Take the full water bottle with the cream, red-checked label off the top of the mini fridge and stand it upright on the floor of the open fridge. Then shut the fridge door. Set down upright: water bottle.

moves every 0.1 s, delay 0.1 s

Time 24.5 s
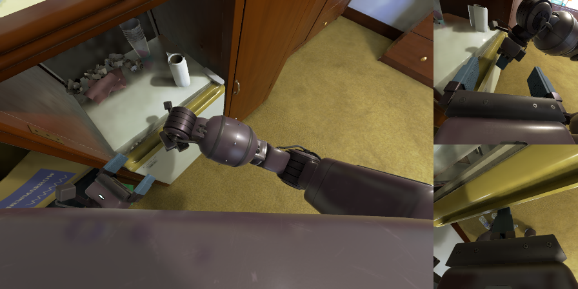C569 R462628299466594507580524555000e558605271 L446601273555506584584499445094e350552220

hold
hold
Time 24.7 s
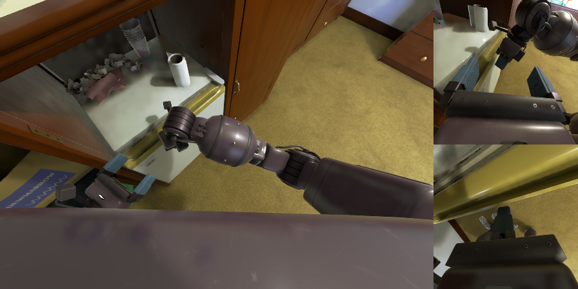C569 R462628299466594507580524555000e558604271 L446601273555506584584499445094e350552220

hold
R499500501
R497500502
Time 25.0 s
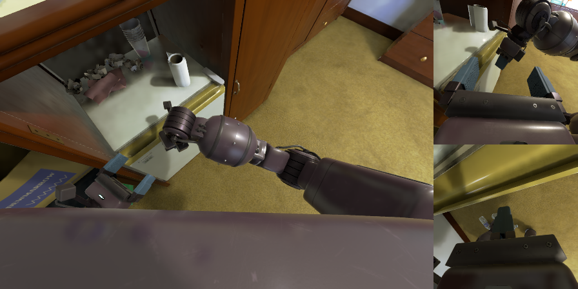C569 R462628299466594508580524555000e558604271 L446601273555506584584499445094e350552220

R496500503
R496500504
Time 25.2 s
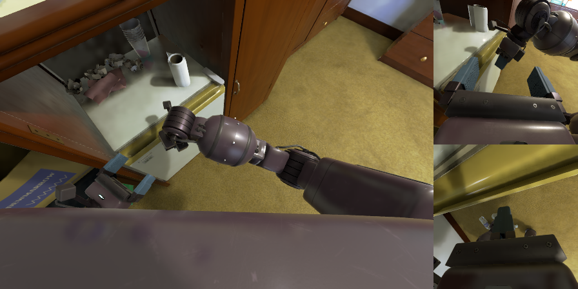C569 R461628300466594508580524555000e557604272 L446601273555506584584499445094e350552220

R496499504
R495499503
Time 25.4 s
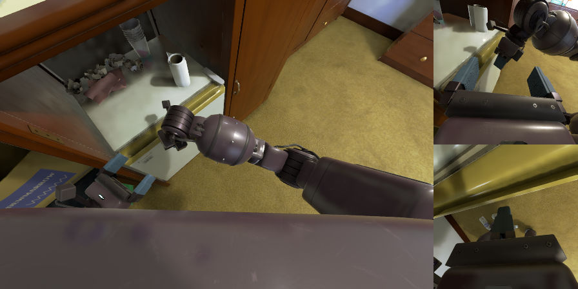C569 R461628301466594508580524555000e556604272 L446601273555506584584499445094e350552220

R495500503
R495501503
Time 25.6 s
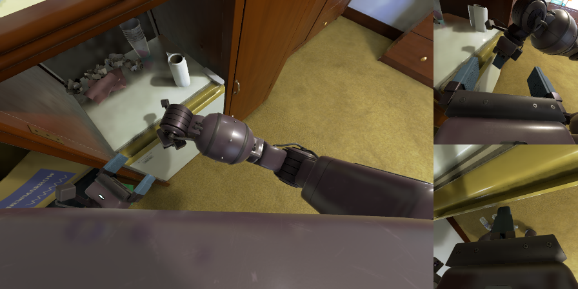C569 R460628301466594508580524555000e556604273 L446601273555506584584499445094e350552220

R496500504
R496500503
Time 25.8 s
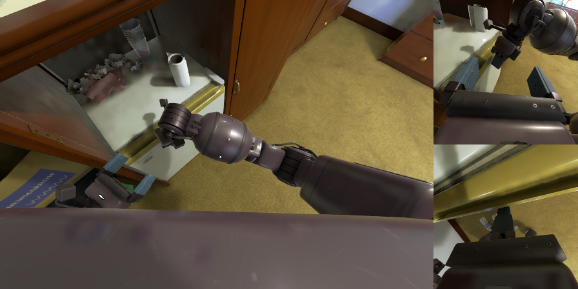C569 R459628302466594508580524555000e555603273 L446601273555506584584499445094e350552220

R496499503
R495500503
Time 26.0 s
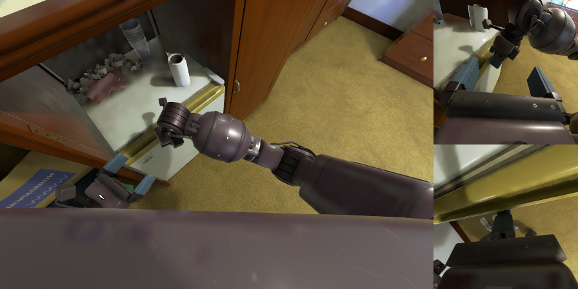C569 R458628302467594507580524555000e554603274 L446601273555506584584499445094e350552220

R500500500500500500500
hold
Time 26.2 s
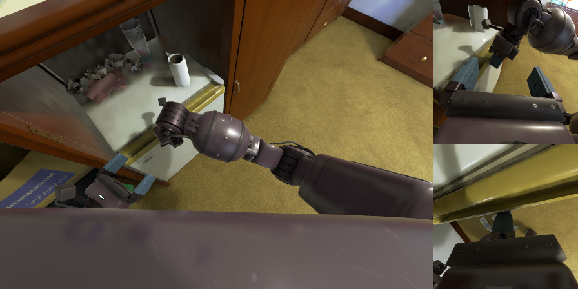C569 R458628303467594507580524555000e553603274 L446601273555506584584499445094e350552220

hold
hold
